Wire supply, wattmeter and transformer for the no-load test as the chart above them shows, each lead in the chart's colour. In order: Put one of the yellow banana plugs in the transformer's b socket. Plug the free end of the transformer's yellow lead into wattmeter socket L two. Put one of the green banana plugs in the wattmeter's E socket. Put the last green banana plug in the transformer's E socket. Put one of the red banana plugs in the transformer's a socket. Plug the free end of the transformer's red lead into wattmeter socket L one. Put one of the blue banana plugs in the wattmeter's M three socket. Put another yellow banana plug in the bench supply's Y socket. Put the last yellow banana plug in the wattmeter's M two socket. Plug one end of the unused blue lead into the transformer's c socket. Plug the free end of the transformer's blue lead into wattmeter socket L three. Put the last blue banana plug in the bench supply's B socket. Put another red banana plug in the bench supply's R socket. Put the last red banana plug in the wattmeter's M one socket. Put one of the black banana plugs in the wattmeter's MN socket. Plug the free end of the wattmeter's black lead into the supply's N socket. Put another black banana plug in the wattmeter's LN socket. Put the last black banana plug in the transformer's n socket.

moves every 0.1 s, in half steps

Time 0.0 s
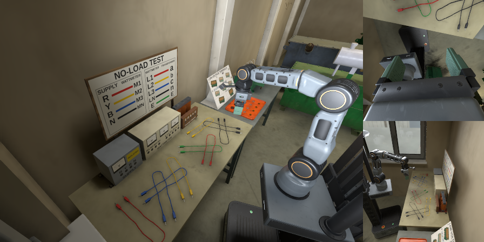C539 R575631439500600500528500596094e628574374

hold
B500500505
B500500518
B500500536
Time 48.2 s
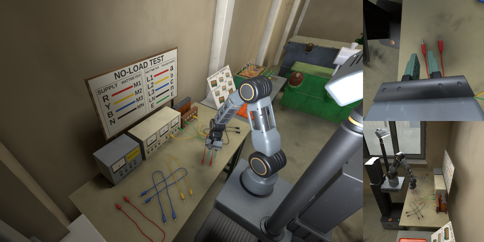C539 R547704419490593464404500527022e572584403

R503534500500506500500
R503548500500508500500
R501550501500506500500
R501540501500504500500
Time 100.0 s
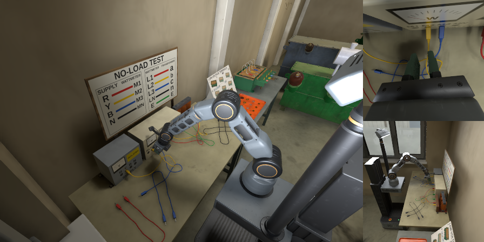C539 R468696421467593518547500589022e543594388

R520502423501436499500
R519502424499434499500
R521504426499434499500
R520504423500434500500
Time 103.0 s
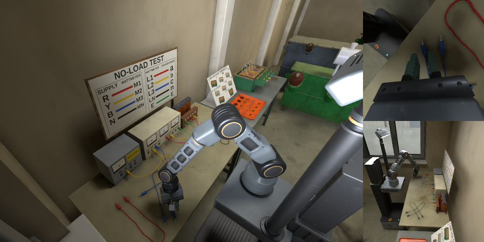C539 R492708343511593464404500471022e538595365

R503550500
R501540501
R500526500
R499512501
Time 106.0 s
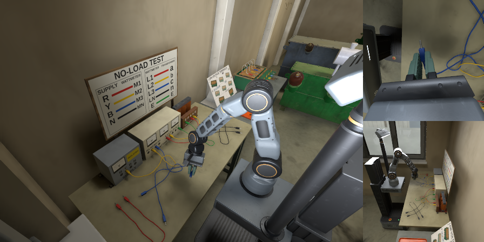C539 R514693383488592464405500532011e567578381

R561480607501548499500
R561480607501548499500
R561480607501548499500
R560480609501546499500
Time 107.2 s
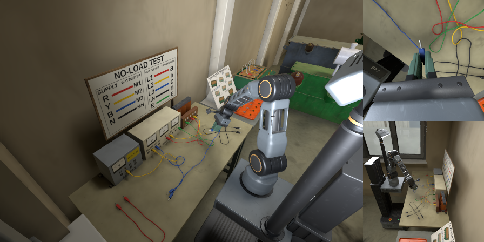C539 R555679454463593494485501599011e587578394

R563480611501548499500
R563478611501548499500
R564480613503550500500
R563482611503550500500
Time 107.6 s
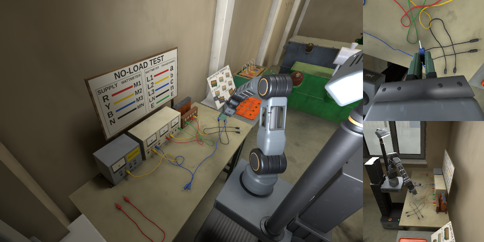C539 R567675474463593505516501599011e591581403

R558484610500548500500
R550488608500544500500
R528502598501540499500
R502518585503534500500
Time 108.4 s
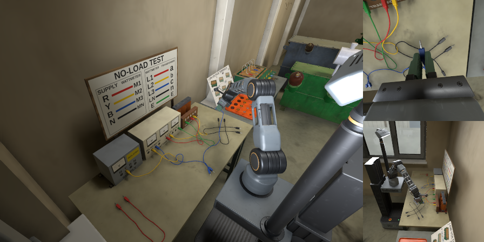C539 R570680510471593522561500579011e588597425

R394578521
R397578521
R410578525
R429574526
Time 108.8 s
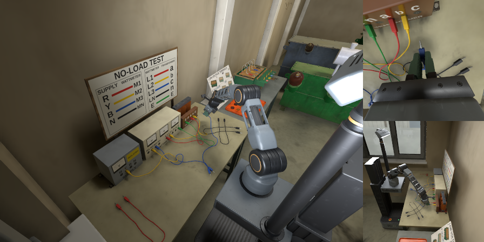C539 R547698515471593523562500578011e578609433

R451556523
R471536516
R485518510
R493510504
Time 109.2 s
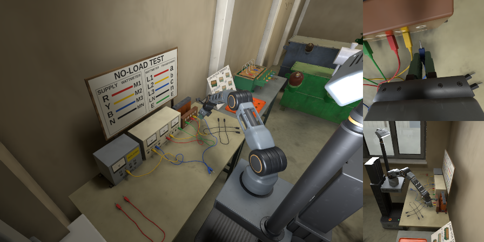C539 R540707519471593523562500579011e574618437

hold
hold
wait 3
R499500501
R499498507
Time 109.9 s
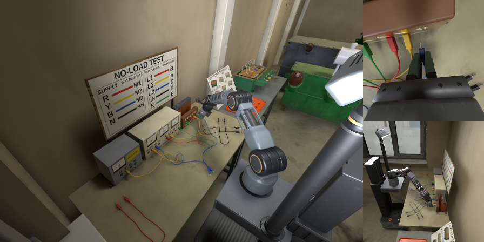C539 R540707519470593523562500579011e574619437

R499498510
R497496511
R496498510
R496498510
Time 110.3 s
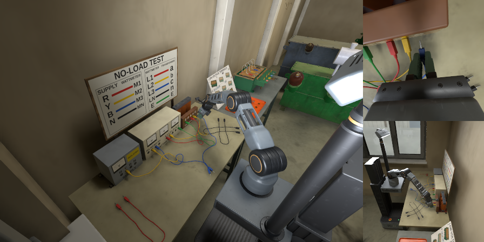C539 R539707522470593523562500579011e573621438

R495500509
R493498510
R492498509
R490498507
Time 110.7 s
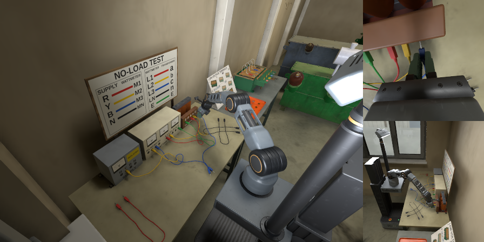C539 R538706524470593523562500579011e573623439

R489500506
R489500506
R487500507
R486502509
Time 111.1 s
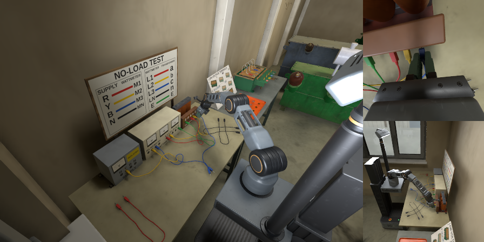C539 R536706525471593523562500578011e572625440

R489502509
R486502509
R483502512
R481502515
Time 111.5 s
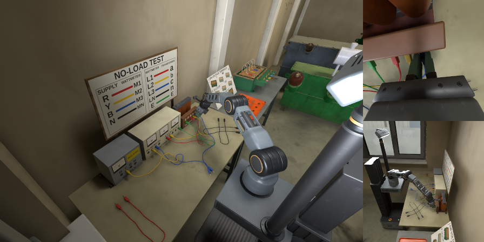C539 R535706526471593522562500579011e571627440

R485502510
hold
hold
R493500504
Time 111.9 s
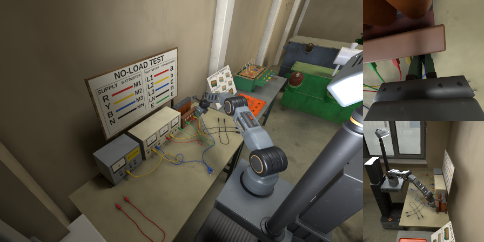C539 R535706526471593522562501579011e571628440

R500500500503500503511
R501500499
hold
R499498499
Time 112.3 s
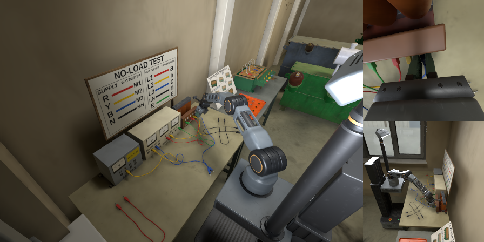C539 R535706526471593523562500579017e571627440

R503498500
hold
R504496501
R508478494
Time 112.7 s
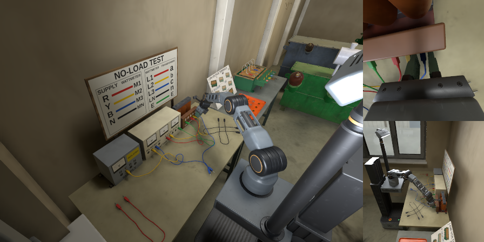C539 R535706526470593523562500579022e572626440

R518458484
R526448464500490500500
R525454447500476500500
R515472429499458499500
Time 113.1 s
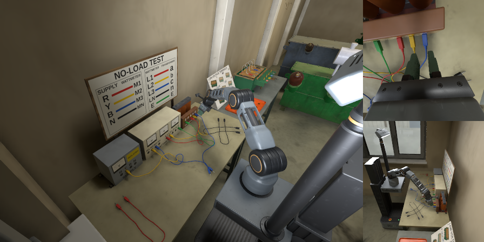C539 R540697519468592521555500583022e575614435

R505490416499444499500
R497500410497436500500
R497502410497434500500
R497504410497434500500
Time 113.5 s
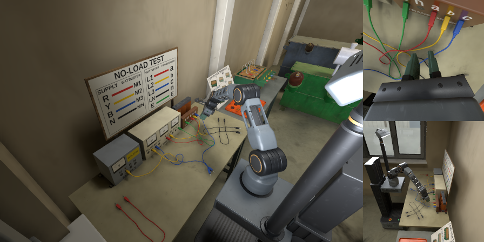C539 R540695501463593505515501599022e577604429

R499504408496432499500
R500502409496432499500
R500502409497434500500
R500504409497434500500
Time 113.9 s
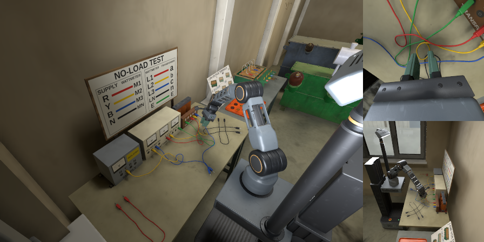C539 R540696481465593486467502594022e576599424

R500504412497434497500
R502502414497434497500
R503502412499434499500
R503502412499434499500
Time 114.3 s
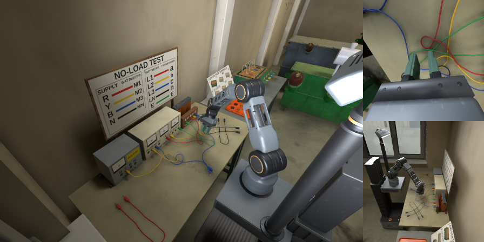C539 R541696463477593471427503568022e574594418

R503502412497434497500
R503502412497434497500
R503502415499434499500
R505502416499434499500
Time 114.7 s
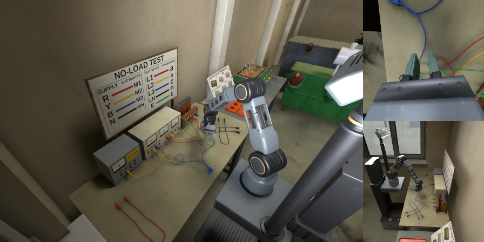C539 R542697444494593463403504526022e571589411

R505502416499434499500
R503502418499436499500
R503502418500436497500
R503504418500434497500
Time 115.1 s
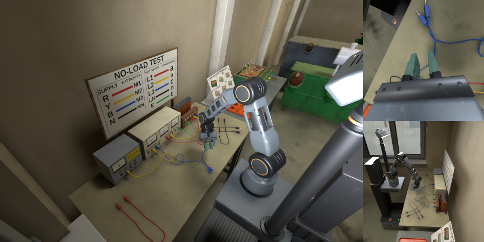C539 R543698426514593465403506478022e567585402

R503506421499436499500
R504514429499442499500
R503520439500452500500
R502524460500470500500
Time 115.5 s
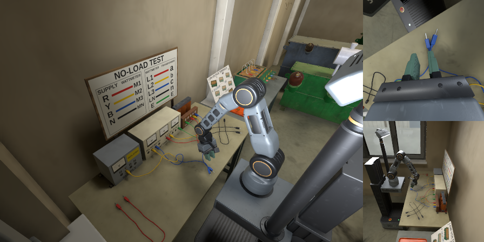C539 R543701411528593474421507439022e563583394

R501524479500484500500
R501516493
R500508497500498500500
hold
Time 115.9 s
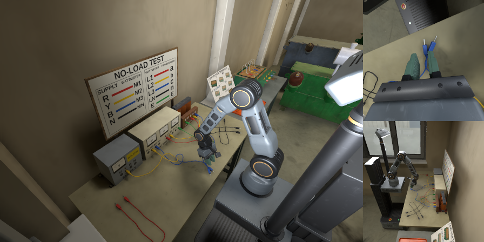C539 R544704408530593477426507433022e561585394

hold
hold
hold
hold
R514512485500502500500
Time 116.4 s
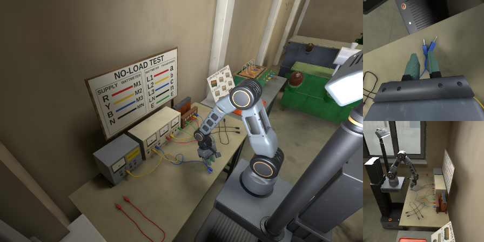C539 R544705408530593477426507433022e561585394

R530524468
R538534456500504500500
R537540458500504500500
R523544475
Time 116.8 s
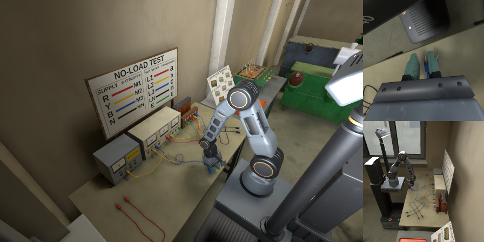C539 R551713399530592476424507435022e559586395

R507540493
R492524509
R485508519
R481500523
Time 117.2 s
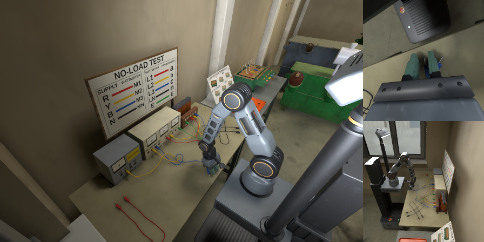C539 R549717402529592476424507435022e554590398

R479500525
R479500525
R481500523
R484500520
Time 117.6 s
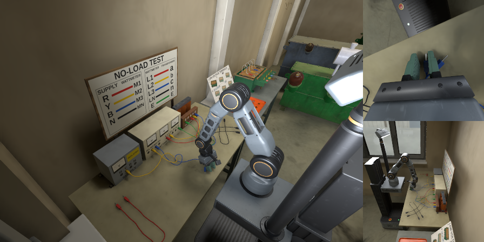C539 R545717407529592476424507435022e553592400

R486502517
R489500512
R495500506
hold
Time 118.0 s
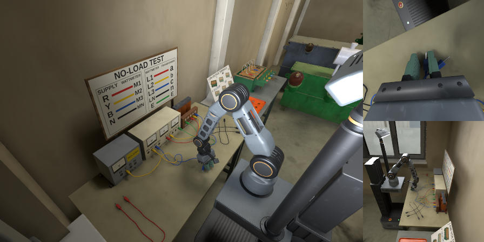C539 R543717409529592476424507435022e553592401

hold
hold
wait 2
R500500500500502500478
hold
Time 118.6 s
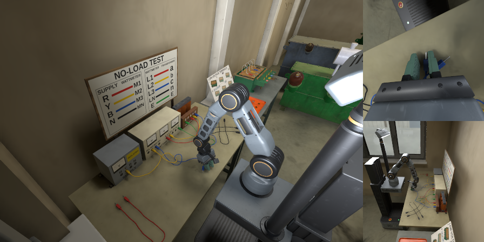C539 R543717409529592476424507435022e553592401

R500500500500500500500
hold
hold
hold
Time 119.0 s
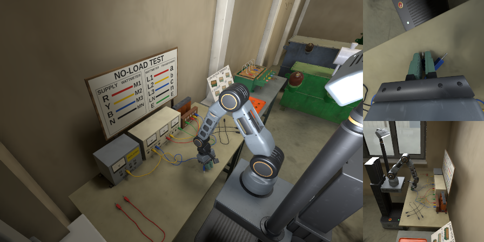C539 R543717409529592476424507435011e553592401

hold
hold
R503480497
R504456496
R505442494
